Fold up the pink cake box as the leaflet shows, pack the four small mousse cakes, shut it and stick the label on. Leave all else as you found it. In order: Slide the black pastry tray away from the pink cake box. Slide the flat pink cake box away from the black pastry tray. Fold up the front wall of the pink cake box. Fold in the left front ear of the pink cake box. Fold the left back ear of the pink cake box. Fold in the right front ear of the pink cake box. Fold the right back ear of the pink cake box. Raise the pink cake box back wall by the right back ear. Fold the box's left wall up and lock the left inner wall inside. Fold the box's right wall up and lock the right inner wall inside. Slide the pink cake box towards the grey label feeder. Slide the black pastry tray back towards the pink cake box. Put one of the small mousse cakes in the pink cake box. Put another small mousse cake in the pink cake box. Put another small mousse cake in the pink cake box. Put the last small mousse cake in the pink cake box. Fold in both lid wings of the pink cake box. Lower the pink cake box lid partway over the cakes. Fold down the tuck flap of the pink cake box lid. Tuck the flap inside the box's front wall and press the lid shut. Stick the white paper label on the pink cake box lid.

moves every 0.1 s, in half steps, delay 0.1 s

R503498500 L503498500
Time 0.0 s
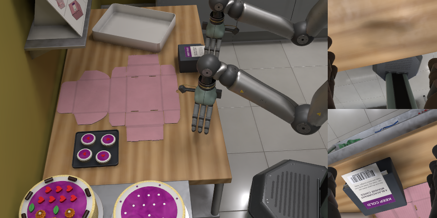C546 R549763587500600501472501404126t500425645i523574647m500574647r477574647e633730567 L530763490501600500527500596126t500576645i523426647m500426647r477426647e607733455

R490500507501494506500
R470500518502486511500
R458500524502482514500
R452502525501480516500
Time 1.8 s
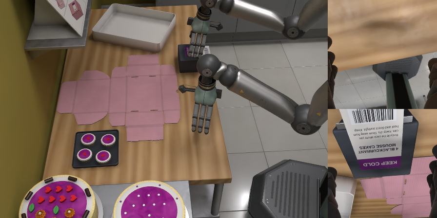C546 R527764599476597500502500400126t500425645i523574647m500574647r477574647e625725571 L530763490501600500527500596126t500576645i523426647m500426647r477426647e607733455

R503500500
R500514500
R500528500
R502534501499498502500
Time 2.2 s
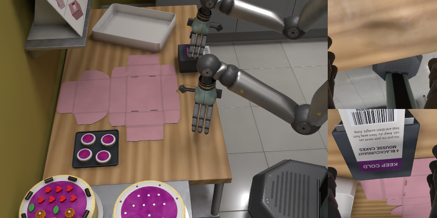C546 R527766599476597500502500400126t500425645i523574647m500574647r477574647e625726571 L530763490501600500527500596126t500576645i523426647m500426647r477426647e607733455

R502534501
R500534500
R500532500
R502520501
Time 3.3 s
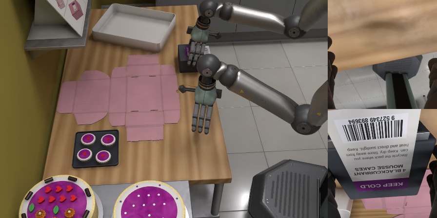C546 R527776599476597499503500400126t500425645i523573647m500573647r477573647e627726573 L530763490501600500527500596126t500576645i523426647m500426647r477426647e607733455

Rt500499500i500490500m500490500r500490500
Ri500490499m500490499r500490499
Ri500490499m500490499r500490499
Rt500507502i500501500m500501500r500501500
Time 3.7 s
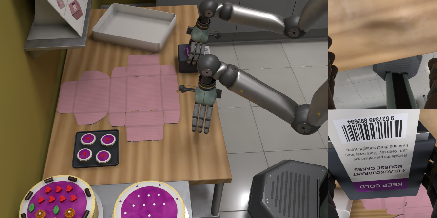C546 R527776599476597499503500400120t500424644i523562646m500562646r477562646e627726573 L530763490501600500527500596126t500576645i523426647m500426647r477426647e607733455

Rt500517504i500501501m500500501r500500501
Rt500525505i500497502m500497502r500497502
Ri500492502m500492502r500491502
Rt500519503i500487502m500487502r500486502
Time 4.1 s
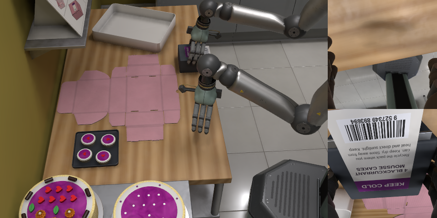C546 R527776600476597499503500400116t500432646i523565646m500565646r477565646e627726573 L530763490501600500527500596126t500576645i523426647m500426647r477426647e607733455

Rt500517503m500485503
Ri500486502m500486502
Ri500488502m500488502
hold
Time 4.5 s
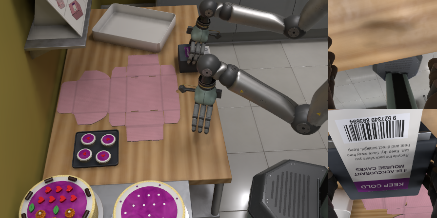C546 R527776599476597499503499400116t500430645i523563647m500563647r477563646e626726573 L530763490501600500527500596126t500576645i523426647m500426647r477426647e607733455

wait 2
R502496504
R501496508
R501496508
R501496508
hold
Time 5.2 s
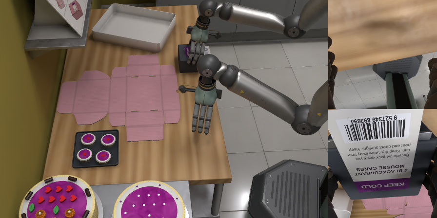C546 R527776600476597499503499400115t500431645i523564647m500564647r477564646e626726573 L530763490501600500527500596126t500576645i523426647m500426647r477426647e608733455

hold
R502496504t500509502i500494501m500494501r500493501
Rt500499500i500499500m500499500r500499500
R502496501i500501500m500501500r500501500
R501496498t500499500
R502496497t500499500
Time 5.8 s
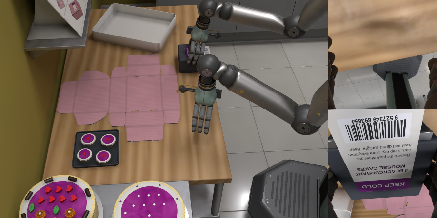C546 R527776600476597499503500400119t500430645i523566646m500566646r477566646e626726573 L530763490501600500527500596126t500576645i523426647m500426647r477426647e607733455

R504494495i500501500m500501500r500500501
R504478495t500496500i500505500m500505500r500505500
R502458497t500495500i500504501m500504501r500504501
R501450498i500504501m500504501r500505501
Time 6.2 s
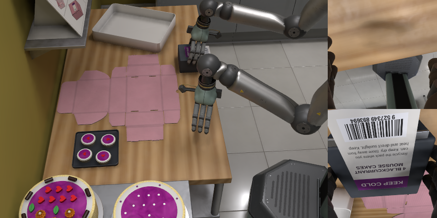C546 R527774599475597499503500400124t500427645i523568646m500568646r477568646e626726573 L530763490501600500527500596126t500576645i523426647m500426647r477426647e607733455

R501448498t500499500i500504500m500504500r500504500
R501450498i500503500
R503454500r500501500
R502470501
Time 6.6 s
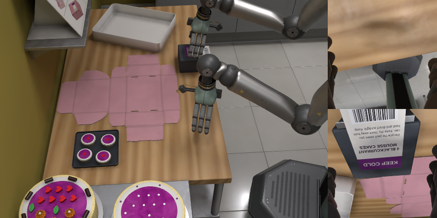C546 R527763599475597499503500400126t500424645i523574646m500574646r477574646e624725571 L530763490501600500527500596126t500576645i523426647m500426647r477426647e607733455

hold
R503498500
hold
hold
B506498506
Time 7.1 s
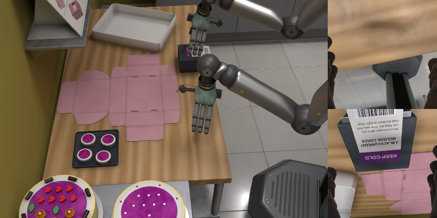C546 R527760599476597499503500400126t500424645i523574647m500574646r477574647e623724570 L530763490501600500527500596126t500576645i523426647m500426647r477426647e607733455

B516495516
B527492527
B537489536
B544487543
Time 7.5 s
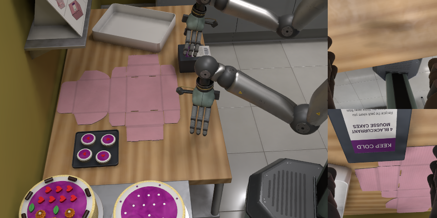C546 R518759596475597498507500400126t500424645i523574647m500574646r477574647e614724572 L526763487500600500523500597126t500576645i523426647m500426647r477426647e604733456

B549486548
B551486551
B548486549
B543488544
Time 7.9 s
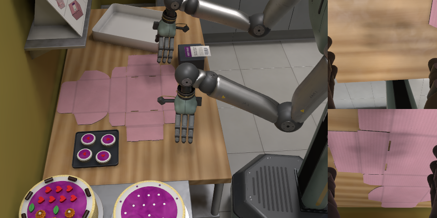C546 R487760585476597495521500402126t500424645i523574647m500574646r477574647e587724574 L510763478501600500509500600126t500576645i523426647m500426647r477426647e593733458

B537490537
B529492529
B518494519
hold
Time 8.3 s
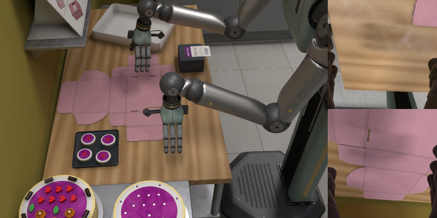C546 R465760572477597492532500405126t500424645i523574647m500574646r477574647e564725573 L500763469501600500498500600126t500576645i523426647m500426647r477426647e584733458

hold
hold
R503498500500498500500
R496502499
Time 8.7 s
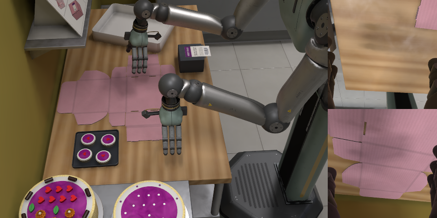C546 R462759570477597492534500406126t500424645i523574647m500574646r477574647e562725572 L499763467500600500496500600126t500576645i523426647m500426647r477426647e583733458

hold
hold
hold
hold
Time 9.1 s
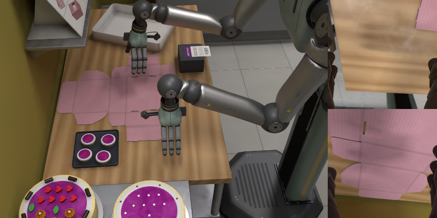C546 R461760570478597492535500406126t500424645i523574647m500574646r477574647e561724572 L498763467501600500496500600126t500576645i523426647m500426647r477426647e583733458

hold
R490492517506484505500 L480496518495502511500t500498500i500502500m500502500r500502500
R475486534515468511500 L457494535488502521500t500495500i500505500m500505500r500505500
R469484542518464513500 L448490541485502524500t500492500i500508500m500508500r500508500
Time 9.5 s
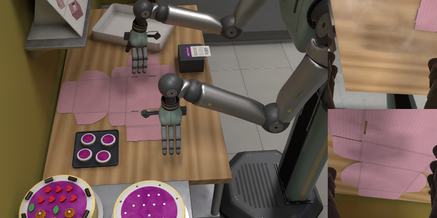C546 R461759571476597492539502408126t500424645i523574647m500574646r477574647e561724573 L497763468497600499496501600126t500575645i523427647m500427647r477427647e582733458

R471486543518464513500 L449490542487504525500t500490500i500510500m500510500r500510500
R472484542516462512500 L451492541487504525500t500490500i500510500m500510500r500510500
R473482540516462512500 L451492541486504527500t500492500i500510500m500510500r500510500
R473484540518464513500 L450492538487502525500t500493500i500511500m500511500r500511500
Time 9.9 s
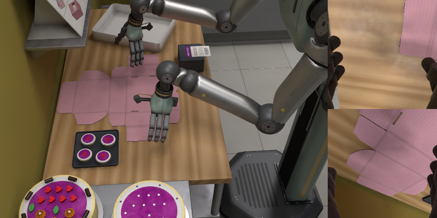C546 R453756580469595498562518424126t500424645i523574647m500574646r477574647e557722580 L484762477480597488498512599108t500564645i523438647m500438647r477438647e577731454

R472482542518464513500 L452492539487502525500t500494500i500511500m500511500r500511500
R473484540517462510500 L451492541487504525500t500493500i500511500m500511500r500511500
R473484540516462512500 L451492541488504526500t500493500i500511500m500511500r500511500
R472482542518464513500 L451492541488504526500t500492499i500511500m500511500r500511500
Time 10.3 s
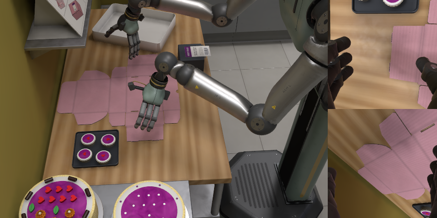C546 R447753589462592501579533448126t500424645i523574647m500574646r477574647e554719588 L473760486462590478496522597088t500557646i523451647m500451647r477451647e568725450

R473484540518464513500 L452492539487504525500t500491499i500512500m500512500r500512500
R473484540518462513500 L450492538487504525500t500490500i500512500m500512500r500512500
R472484542516464512500 L450494538487504525500t500490500i500512500m500512500r500512500
R474482543516464512500e487474542 L452494539487504525500t500490500i500512500m500512500r500512500
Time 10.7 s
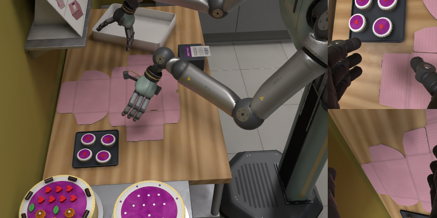C546 R440750598453588501586546477126t500424645i523574647m500574646r477574647e551715598 L461759495445578471494531595065t500548645i523465647m500465647r477465647e558718450

R475482538516466512500e487474538 L454492536488502523500t500490500i500511500m500511500r500511500
R488490521510478507500 L473494520492502514500t500490500i500506500m500506500r500506500
R498492506 L493496507t500489500i500504500m500504500r500504500
Lt500488500
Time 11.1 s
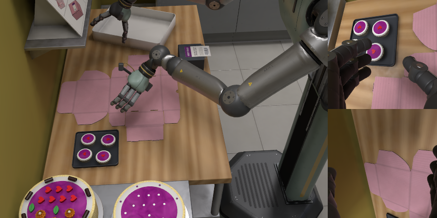C546 R435747606447585499585553502126t500424645i523574647m500574646r477574647e549710606 L451757502433566465490539592041t500537645i523478647m500478647r477478647e549710456

hold
Lt500495498i500504499m500504499r500504499
Lt500498500i500501500m500501500r500501500
L503498500t500496500
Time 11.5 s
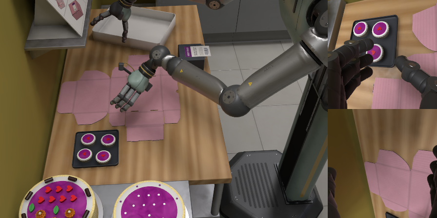C546 R435747606447585498585553502126t500424645i523574647m500574646r477574647e549710606 L451757502433566465490539592028t500526645i523480647m500480647r477480647e549711456

R502498497 L504496498t500495499i500502499m500502499r500502499
L505496496t500489496i500505498m500505498r500505498
Lt500498500i500499500m500499500r500499500
hold
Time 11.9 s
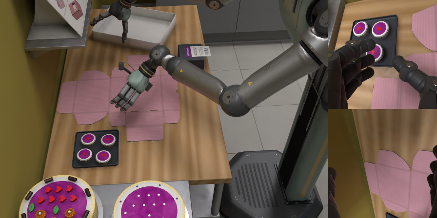C546 R435747606447585498585553502126t500424645i523574647m500574646r477574647e549710606 L451757502433566465490539592020t500521644i523483646m500483646r477483646e549711456

Lt500503502
R502502497 L503502500
R502514497e497514500 L501514498e498516503
R504530498e497532500 L502532497e499534502
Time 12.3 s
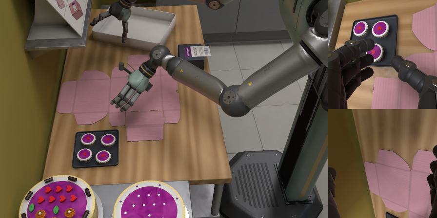C546 R435748606447585498585553502126t500424645i523574647m500574646r477574647e550710606 L451758502433566465490539592023t500522645i523480646m500480646r477480646e549711456

R503544500e497540500 L502546497e499544504
R501548498e498538503 L501550498e501544508
R502544497e498538503 L503546500e503544507
R504536498e497538500 L504538498e501542506
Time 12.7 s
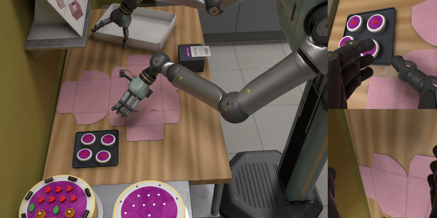C546 R435757606447585498585553502126t500424645i523574647m500574646r477574647e550719606 L451767502433566465490539592023t500522645i523480646m500480646r477480646e549719456

R504528498e496536499 L504530498e499540502
R504516498e492526497 L502516497e497530500
R501500498
hold
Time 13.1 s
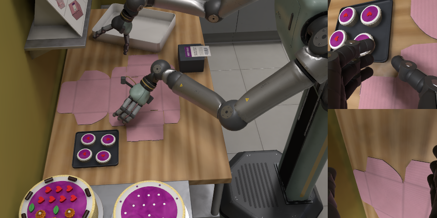C546 R435764606447585498585553502126t500424645i523574647m500574646r477574647e550727606 L451774502433566465491539592024t500522645i523480646m500480646r477480646e549727455

hold
hold
L497518490502498501500
L490538483502496501500
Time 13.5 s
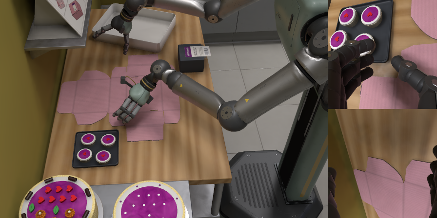C546 R435764606447585498585553502126t500424645i523574647m500574646r477574647e549727606 L451774502433566465490539592024t500522645i523480646m500480646r477480646e549727455

L490546480500494500500
L491542481500494500500
L495534486
L499526492
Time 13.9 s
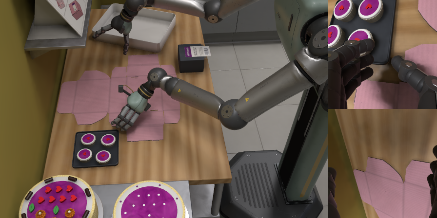C546 R435764606447585498585553502126t500424645i523574647m500574646r477574647e549727606 L449783498434566463487538591024t500522645i523480646m500480646r477480646e550729459

L499516494
L495508494
L493502490
L493498490
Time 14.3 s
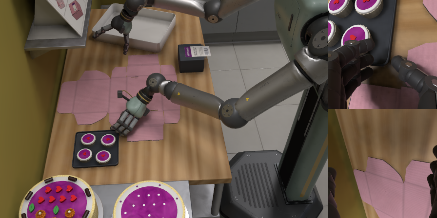C546 R435764606447585498585553502126t500424645i523574647m500574646r477574647e549727606 L448787497434566463486538591024t500522645i523480646m500480646r477480646e551730461

Lr500499500
hold
hold
hold
L494498491
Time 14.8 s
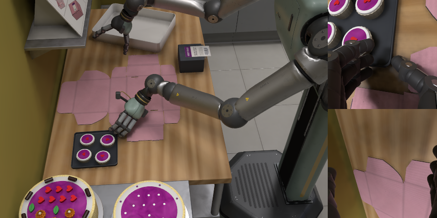C546 R435764606447585498585553502126t500424645i523574647m500574646r477574647e549727606 L446788496434566463487538591024t500522645i523480646m500480646r477480646e551729461

L485498484
L475498477
L468498472
L465498467
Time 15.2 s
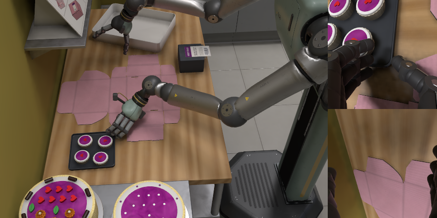C546 R435764606447585498585553502126t500424645i523574647m500574646r477574647e549727606 L443788493434566463486538591024t500522645i523480646m500480646r477480646e550729461

L463496466
L463496466r500500501
L462496467
L466498468
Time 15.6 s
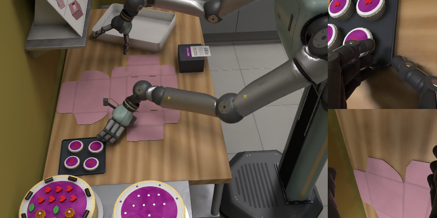C546 R435764606447585498585553502126t500424645i523574647m500574646r477574647e549727606 L435788487434566463486538591024t500522645i523480646m500480646r477480646e548726464

L473498473
L479498478
L483496483
L494496491
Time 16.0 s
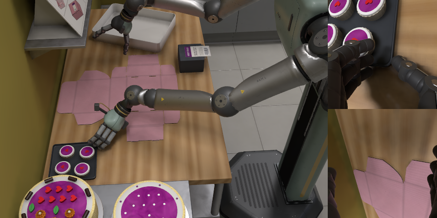C546 R435764606447585498585553502126t500424645i523574647m500574646r477574647e549727606 L427788480434566463486538591024t500522645i523480646m500480646r477480647e544722467

L501496496
Lr500499499
hold
hold
Lr500501500
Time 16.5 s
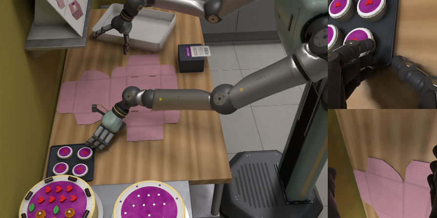C546 R435764606447585498585553502126t500424645i523574647m500574646r477574647e549727606 L426788480434566463487538591024t500522645i523480646m500480646r477479646e543721468

L505496496r500501500
hold
L505496496
hold
hold
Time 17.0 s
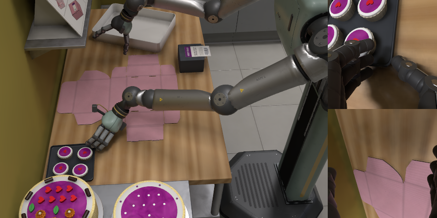C546 R435764606447585498585553502126t500424645i523574647m500574646r477574647e549727606 L426788479434566463487538591024t500522645i523480646m500480646r477480646e544721467

hold
L509484504t500503500i500496500m500496500r500496500e501498488
L517470510502498501500t500507500i500492500m500492500r500493500e503504475
L522464511510492503500t500510500i500490500m500490500r500490500
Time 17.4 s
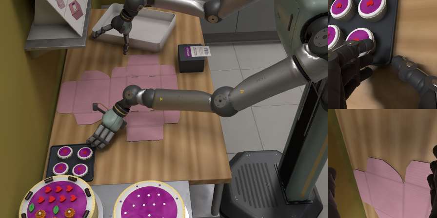C546 R435764606447585498585553502126t500424645i523574647m500574646r477574647e549727606 L427786480434566463487538591025t500522645i523479647m500479647r477479646e544721466

L522462514520482502500t500512500i500489500m500489500r500489500
L523460516529472504500t500512500i500489500m500489500r500488500
L525458520535466506500t500512500i500488500m500488500r500488500
L526462519540464507500t500512500i500488500m500488500r500488500
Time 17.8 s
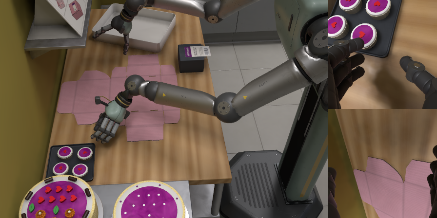C546 R435764606447585498585553502126t500424645i523574647m500574646r477574647e549727606 L431778484438570465471522593052t500536645i523466647m500466647r477465646e546724462

L521466515540464507500t500513500i500488500m500488500r500488500
L515472513538462505500t500513500i500488500m500488500r500489500
L512476511538462505500t500513500i500488500m500488500r500489500
L509482509540464507500t500513500i500488500m500488500r500489500
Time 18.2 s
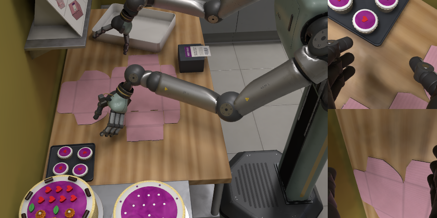C546 R435764606447585498585553502126t500424645i523574647m500574646r477574647e549727606 L435771488444577470445493583081t500550645i523451647m500451647r477451647e548727465

L506486509540464507500t500513500i500489500m500489500r500488500
L504488508538464505500t500511500i500489500m500489500r500488500
L505486506540464507500t500512500i500489500m500489500r500490500
L505488506540464507500t500512499i500489499m500489499r500493500
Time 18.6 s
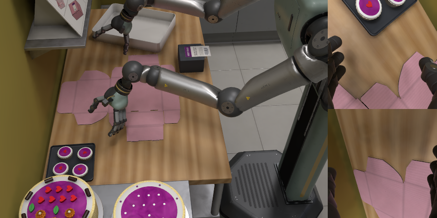C546 R435764606447585498585553502126t500424645i523574647m500574646r477574647e549727606 L436769490448583479426468559109t500564646i523437647m500437647r477436647e550728471

L504488505540462507500t500511499i500492500m500492500r500491500e504498525
L504488505538462505500t500506500i500495500m500495500
L505488506538464505500t500503500
L505490506541464505500
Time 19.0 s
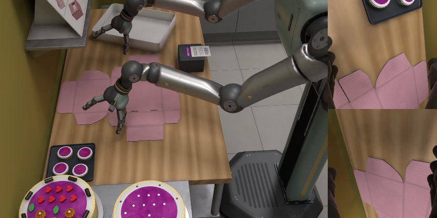C546 R435764606447585498585553502126t500424645i523574647m500574646r477574647e549727606 L437766492448585490416452524126t500575645i523426647m500426647r477426647e551728476

L505490506538466505500
L505492504522480504500
L503496500506494502500
hold
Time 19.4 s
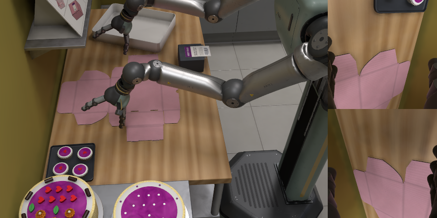C546 R435764606447585498585553502126t500424645i523574647m500574646r477574647e549727606 L437765494447585498415447496126t500576645i523426647m500426647r477426647e554729483

hold
hold
hold
L504498498476538500500
L504498498450578498500
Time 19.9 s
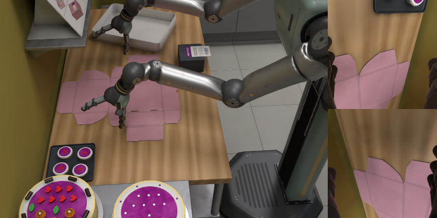C546 R435764606447585498585553502126t500424645i523574647m500574646r477574647e549727606 L437765494447585498415447501126t500576645i523426647m500426647r477426647e554729483

L502500497442592498500e496510450
L502498497442592498500
L504498498442594498500
L503496500442594498500
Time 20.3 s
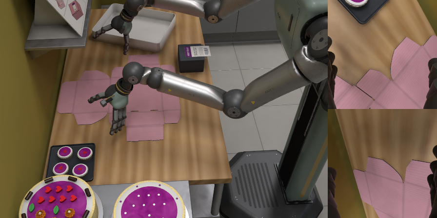C546 R435764606447585498585553502126t500424645i523574647m500574646r477574647e549727606 L437765493447585497442466574126t500576645i523426647m500426647r477426647e554732473

L503498500442594498500
L502498497442594498500
L502498497442592498500
L503498500442592498500e479478465
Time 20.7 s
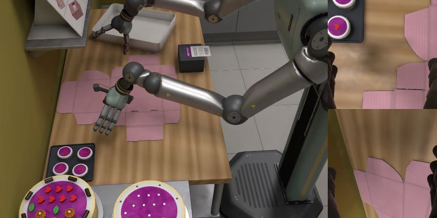C546 R435764606447585498585553502126t500424645i523574647m500574646r477574647e549727606 L437765494447585498507507599126t500576645i523426647m500426647r477426647e552731466

L502498497442594498500
L502498497442594498500
L504498498442594498500
L504498498444592496500
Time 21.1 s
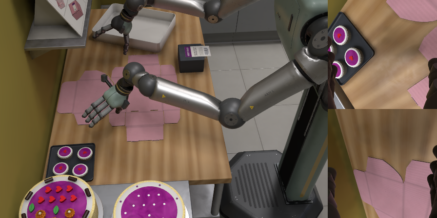C546 R435764606447585498585553502126t500424645i523574647m500574646r477574647e549727606 L437765494446584498567545559126t500576645i523426647m500426647r477426647e548727458

L502498497444592496500e466452473
L501498498442592498500
L502498497441592497500
L504498498441594497500
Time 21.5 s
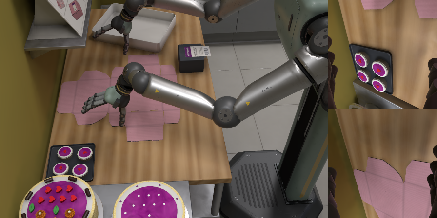C546 R435764606447585498585553502126t500424645i523574647m500574646r477574647e549727606 L437765494446584498583552479126t500576645i523426647m500426647r477426647e542718451

L504498498444592496500
L504498498444592496500
L502496497442590498500
L501496498442592498500
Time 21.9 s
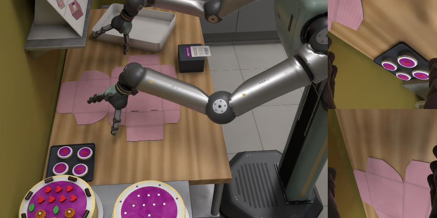C546 R435764606447585498585553502126t500424645i523574647m500574646r477574647e549727606 L437765493447585498544525414126t500576645i523426647m500426647r477426647e537708447

L503498500441594497500
L504498498441594497500
L503498500442592498500
L501496498442594498500
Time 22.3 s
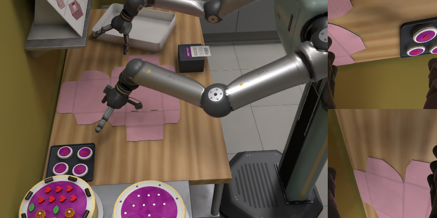C546 R435764606447585498585553502126t500424645i523574647m500574646r477574647e549727606 L437765493447585498475482405126t500576645i523426647m500426647r477426647e533698445

L504496498442592498500
L504498498441592497500
L503498500441594497500e486452512
L501496498445588497500
